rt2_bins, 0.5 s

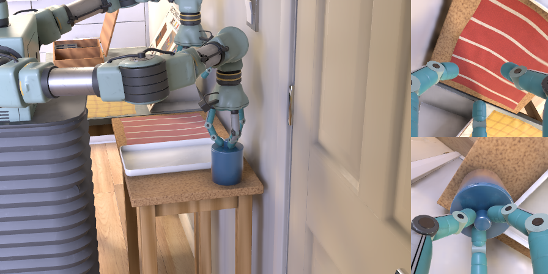R 577 -178 104, 0 0 -100, -21 98 0, 14, tips 0 -13 146, 17 9 145, -12 6 146. L 522 185 169, 0 0 -100, -44 -90 0, 55, tips 0 36 147, 30 -18 146, -31 -18 147. Base. Camera 344 -1715 732, 10 92 -37, 99 -12 -1

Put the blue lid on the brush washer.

0 122 137 147 128 128 130 170 128 112 128 142 136 128 113 136 128 128 128 128 128 128 128 156 128 128 128 128 128 128 128 128 128 128 128 128
